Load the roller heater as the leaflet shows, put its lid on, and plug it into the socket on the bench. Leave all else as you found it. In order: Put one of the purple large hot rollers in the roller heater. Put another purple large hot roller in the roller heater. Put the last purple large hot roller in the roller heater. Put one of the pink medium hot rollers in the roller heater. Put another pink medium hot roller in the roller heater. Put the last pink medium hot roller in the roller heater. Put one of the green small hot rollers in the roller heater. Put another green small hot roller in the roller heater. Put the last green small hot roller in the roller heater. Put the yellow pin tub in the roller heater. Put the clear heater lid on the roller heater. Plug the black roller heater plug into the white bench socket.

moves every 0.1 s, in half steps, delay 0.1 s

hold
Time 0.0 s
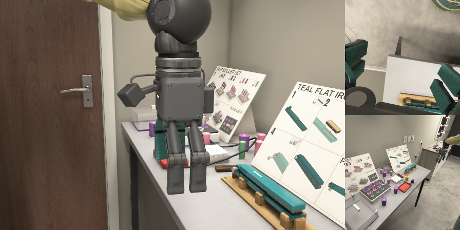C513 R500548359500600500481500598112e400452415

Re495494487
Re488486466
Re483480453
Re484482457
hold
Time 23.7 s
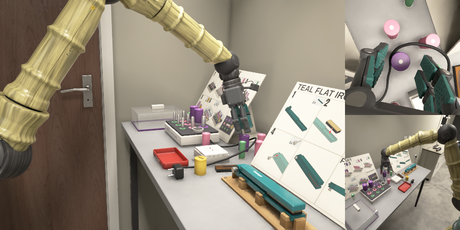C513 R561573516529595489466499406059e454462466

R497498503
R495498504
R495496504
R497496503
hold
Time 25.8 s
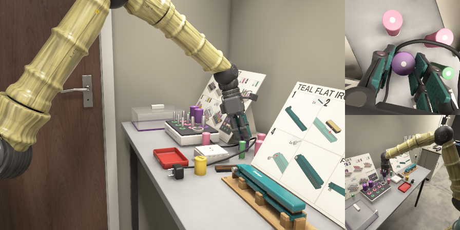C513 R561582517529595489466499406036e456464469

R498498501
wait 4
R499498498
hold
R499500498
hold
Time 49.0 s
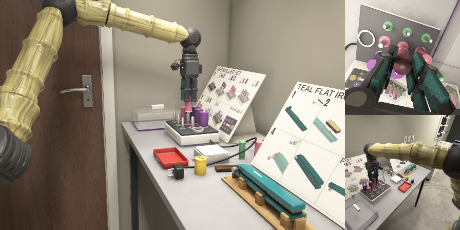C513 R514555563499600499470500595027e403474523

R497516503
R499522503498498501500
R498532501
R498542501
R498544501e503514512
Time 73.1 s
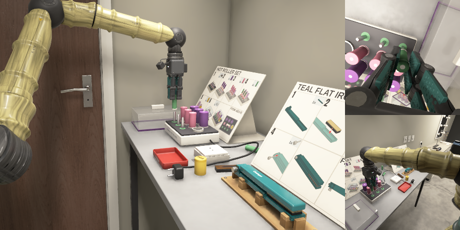C513 R500555573500600500470500595018e391476526

hold
hold
R500506500
R500514500
R498520501
R498526501
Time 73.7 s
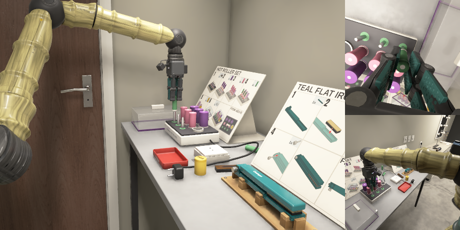C513 R500557573500600500470500595018e391476526

R500536500
R500546500e504514514
R500544500e502516514
R498534501e502512510
R498518501e502504506
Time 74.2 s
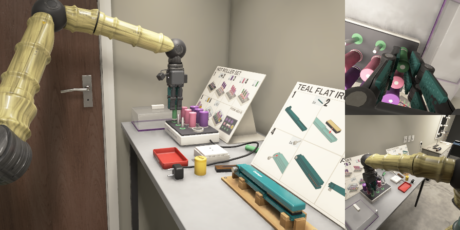C513 R500567573499600500470500595018e392479529

Re501500502
hold
hold
R500504500500500500511
hold
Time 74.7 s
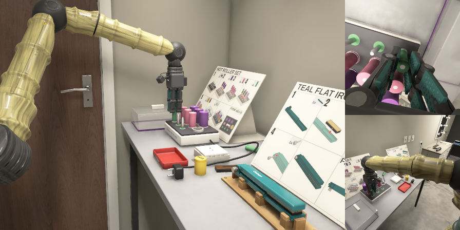C513 R500569573500600500470500595018e392479529

hold
hold
hold
hold
hold
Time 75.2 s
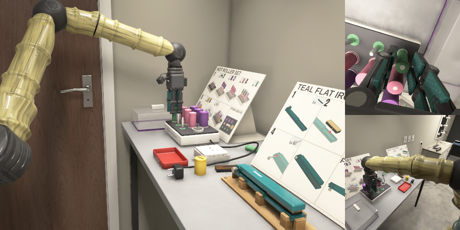C513 R500569573500600500470500595029e392480529

R499482498
R501464497
R513440490500502500500e505486485
R528428480500506500500e513486484
R552442463501512497500e531488485
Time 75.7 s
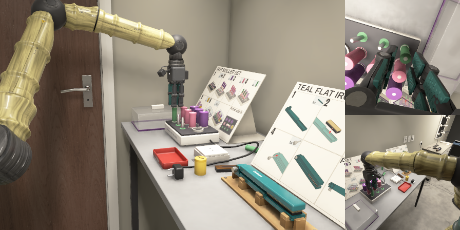C513 R502560571500600500471500596029e392478527

R574460450501518497503e547492487
R585472443500520496500e556496488
R587476442500520496504e556498488
R583476439500520496500e558500489
R585478439500520496500e558502489
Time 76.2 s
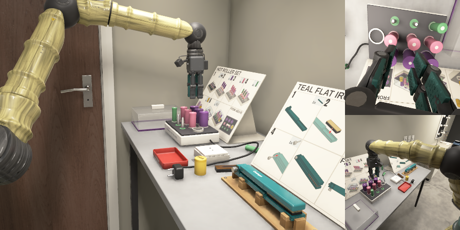C513 R523550558503600500487500599034e405476524

R586488441500520494500e561506490
R586494441500520494503e561510490
R586502441500522494500e563516491
R586508441500520494500e566518492
R584518441500520494500e566522492
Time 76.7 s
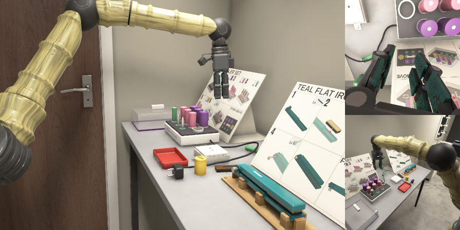C513 R546548542507600499507500600037e422478521

R584524441500520494503e568526491
R582530442500520494500e568530491
R580536443498520494500e568532491
R577542446498518494500e568534491
R578544448500518494500e568538491
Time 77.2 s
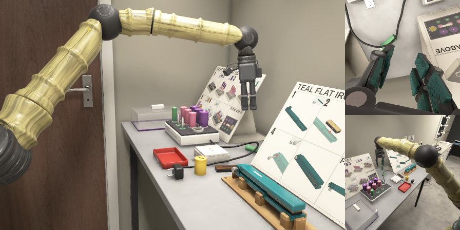C513 R569556526511599496525501597040e441485518

R575548447500518494500e567542489
R574548448498518494504e568544487
R572546449498518494500e567546485
R567542453498516496500e562544483
R550532464500512496500e547534487
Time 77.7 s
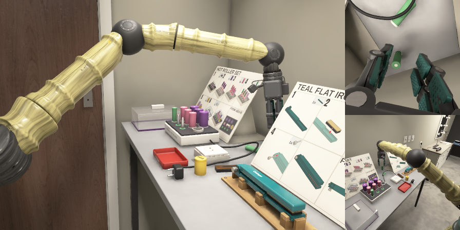C513 R590569512514599493541501591044e460497514

R530520479500506496500
R510506492
R498496496499502498500
hold
hold
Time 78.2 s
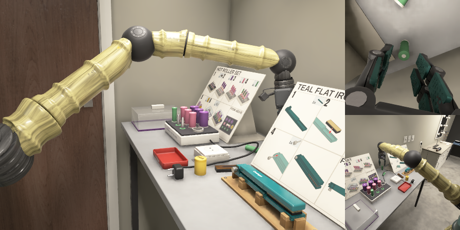C513 R597573507515599492546501589044e467501512

R493496505
hold
R499506503
R502518499
R504530500
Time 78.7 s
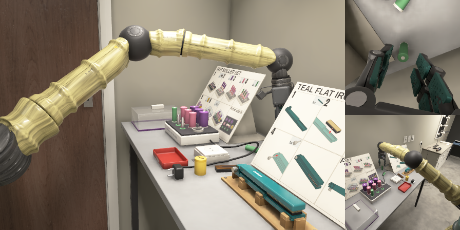C513 R595572508515598492546500589044e467502513

R503538501
R498532501
R496522500
R494510502
R494502502
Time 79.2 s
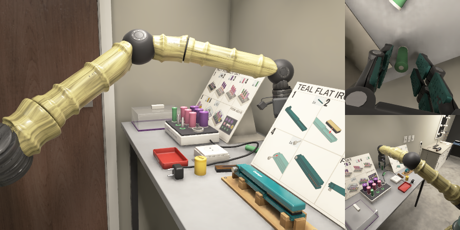C513 R596581508515599492546501589044e468504514

hold
hold
R499500498500500500460
R503504497500500500460
R503504497500500500460
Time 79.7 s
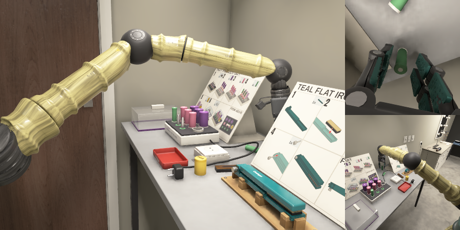C513 R596581509515598492546500589038e468504514

R500498500500500500472
R496496502
hold
hold
hold
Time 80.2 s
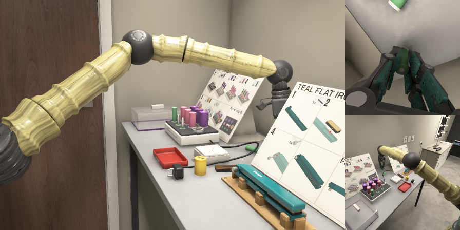C513 R596582508515598492546501589019e468504514

hold
hold
hold
hold
hold
R496494500
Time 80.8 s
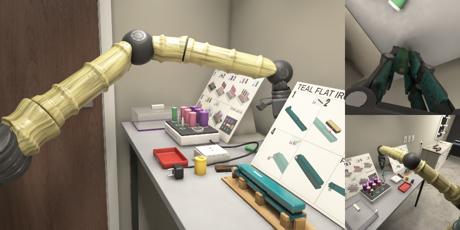C513 R596582508515599492546501589019e468505514

hold
hold
hold
hold
R500480500
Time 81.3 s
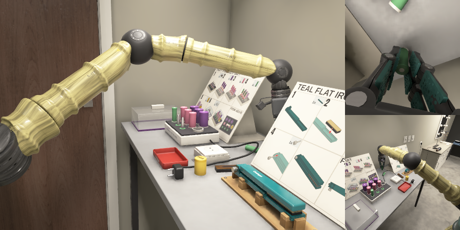C513 R596581508515598492546501589019e468504514

R498458501
R491428504500498500500e486476493
R480408508500496500500e476466495
R454408524500490500500e454456504
R427424539500484500500e433450515
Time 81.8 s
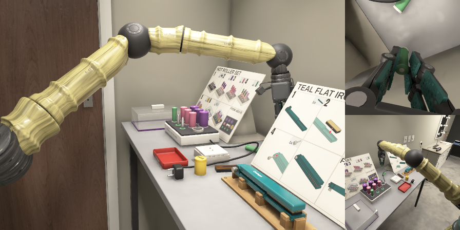C513 R594566510515599492544500590019e465499513

R410442548500480500500e420452522
R402452551500478500500e420454520
R402460551498478501500e421460518
R407466552498478501500e422464515
R410476555501476502500e419468514
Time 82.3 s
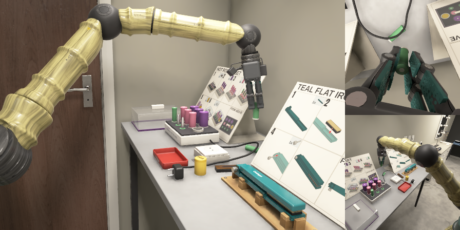C513 R569552523518598495526500597019e441484518

R412482554502476504500e416468511
R406480554499476503500e415470509
R400478557498476501500e412472506
R402486556500476500500e413476504
R404492555501476502500e415480503
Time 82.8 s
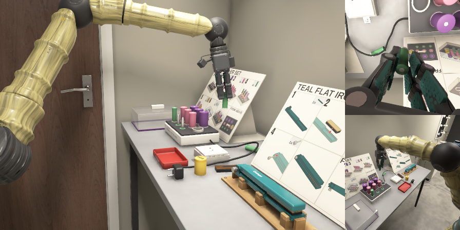C513 R543547538518598499503500600019e417476521

R401496554501476502500e418482500
R401500554501476502500e418486500
R402502556501476502500
R404504555499478503500
R410514550498478501500
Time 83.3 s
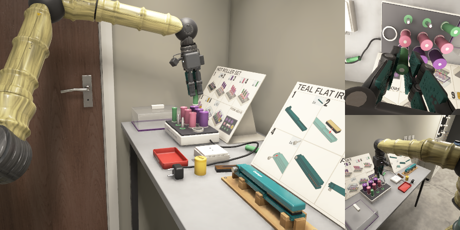C513 R517547552517598504481500598019e394471521

R423526543500480500500e440502501
R452536526501488502500e466508506
R481536512
R496522502
R500506500
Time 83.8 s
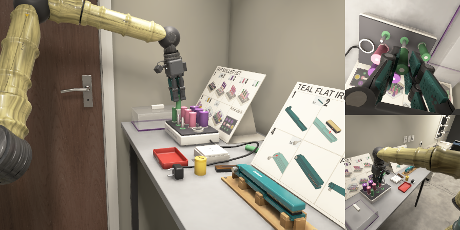C513 R503555560516599505469500595019e381472521

hold
hold
hold
hold
R499500498
R502502499
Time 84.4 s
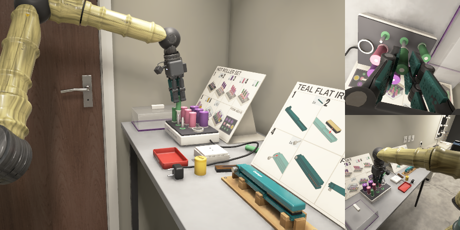C513 R503555560516599505469500595019e382472521

hold
R500500500
hold
hold
R498504501
R498510501
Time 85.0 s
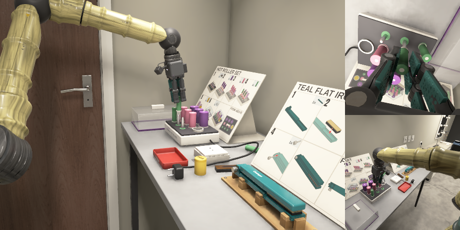C513 R503555560516599505469500595019e382472521

R498514501
R497518499
R497524499
R500530500
R500536500
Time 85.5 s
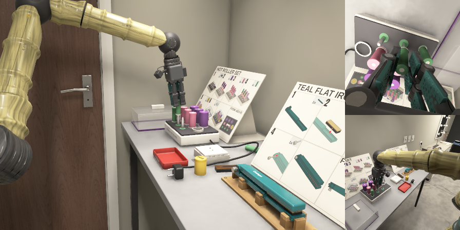C513 R503559560516599505469500595019e382473522

R500542500e503514518
R498538501e502514516
R498530501
R499514498
R500504500500500500500
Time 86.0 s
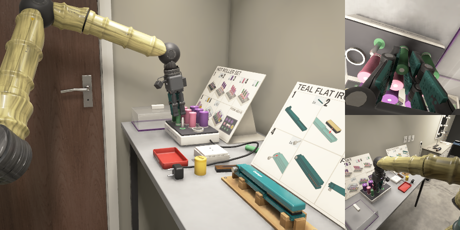C513 R503570560516599505469500595019e384476525

hold
hold
R500502500500500500510
hold
hold
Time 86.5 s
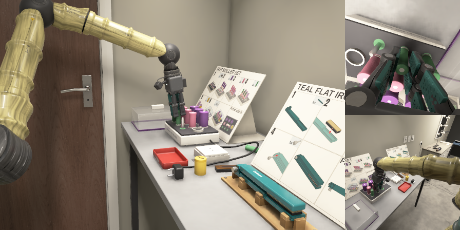C513 R503570560516599505470501595020e384476526

hold
hold
hold
hold
R500484500
R500466500
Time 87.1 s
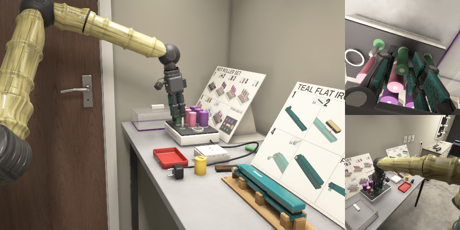C513 R503570560516599504470501595029e384476526

R501438497500502500500
R507418491500506500500e493484483
R525424472500516500500e507490491
R544448456500526500500e525498498
R560478447500532500500e539506505
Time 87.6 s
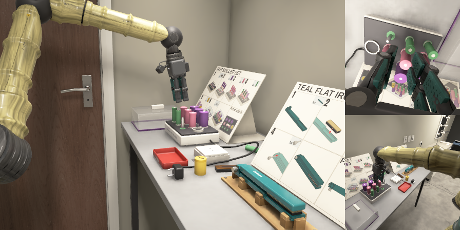C513 R507553556516599503478501597029e383473522

R562498442500534500500e546512511
R562508440500536500500e549514514
R562510440500536500500e551516513
R561516442500534500500e552520515
R560520441499536498500e554522515
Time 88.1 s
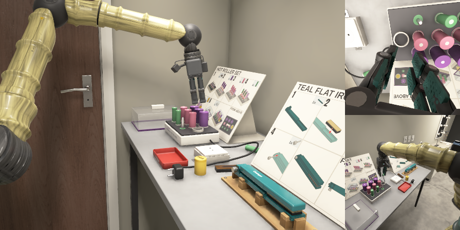C513 R524553540516599498510500599029e396475525

R562524440499536498500e558524515
R562530442499536498500
R562536442499534498500
R560540441500534500500
R558544441500536500500
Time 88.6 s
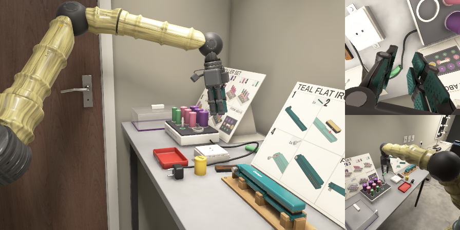C513 R541561525515599493542500591029e412482528

R560548441499536498503e569544515
R559552443499534498500
R554556447499532498500
R540558460499524498500
R523558477500514500500
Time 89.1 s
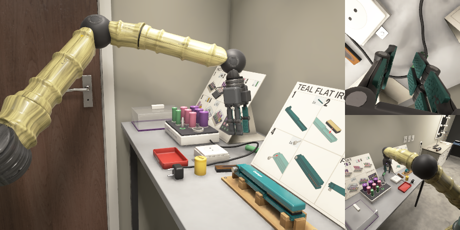C513 R557575510512599488569500573032e431492530

R509550490500506500500e522526510
R502536495499502498500
R500518496
hold
R498498501
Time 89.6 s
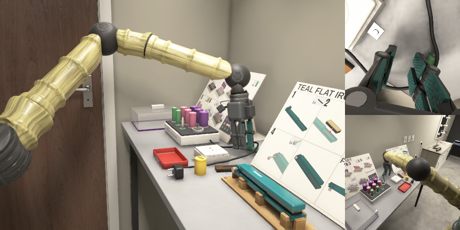C513 R559585507512598487572501570032e437498532

R497498503
hold
hold
R505498507
R512498512
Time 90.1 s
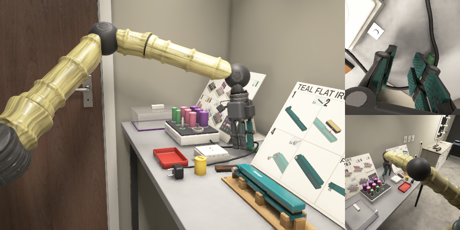C513 R559585507512598487572500570032e437498532

R515500515
R518500516
R517498519
R517498519
R518500516
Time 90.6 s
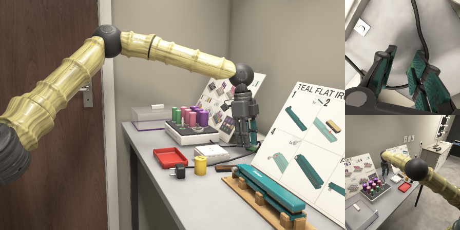C513 R563585512512598487572501570032e440500532

R518500516
R517498515
R516496513
R511496506
hold
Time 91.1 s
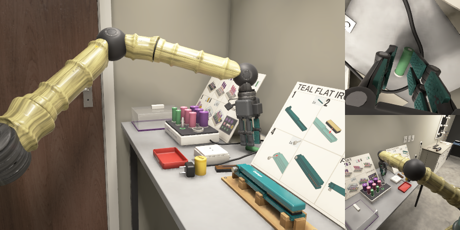C513 R568585517511599487571501570030e444503532

hold
hold
R504498498496506495500
R506498500492508490500
R506500500488508488500e480536534
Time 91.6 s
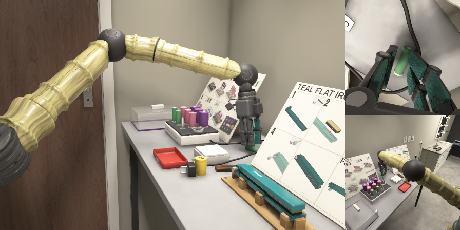C513 R568585516512598485573501568029e444504532

R506504498485506485500
R507508497482504484500
R506510498482502484500
R505510496483502481500
R505510496484502483497
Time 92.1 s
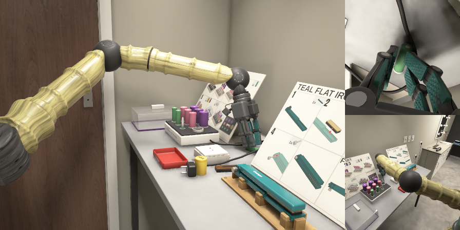C513 R569587516524593472575501566027e438513541

R503510497485500485500
R504514498486500488490
hold
hold
hold
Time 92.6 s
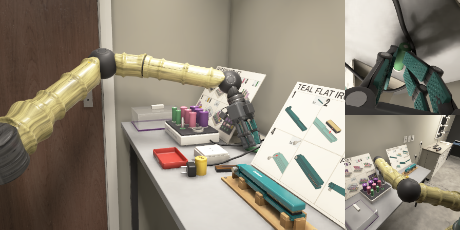C513 R569587517532587463575500566026e432521548

R505510496
R505500496497502497510
R504492494
R504484494499500498500
R496482491505500502500
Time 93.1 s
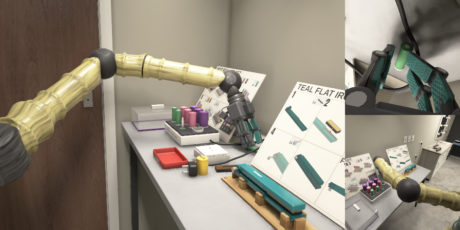C513 R569586516532587463575501566037e432521548

R490488487509500505500
R488494486509500507500
R486494486509502507500
R483494485510502509492e504474483
R484490487510500509500
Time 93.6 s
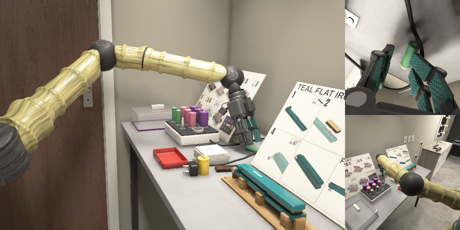C513 R566584513526592469575500566040e433513544

R486482488513500510500
R489472489513500510500
R494470490510500509500
R495476493508500508500
R498486496504500505500
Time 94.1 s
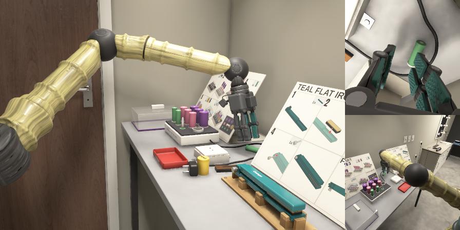C513 R564578511518596479575500566036e435503537

hold
hold
hold
R503502503496500495500
R510506509490500491497
R514512514486498486500
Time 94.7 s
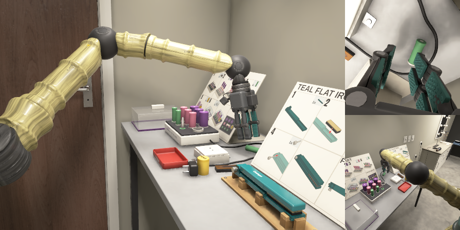C513 R564578510518596479575500566036e436502536

R517514515482498484495
R517514515480500484500
R517516515482498484500e485564541
R513520510488498488500
R504520505493500494500
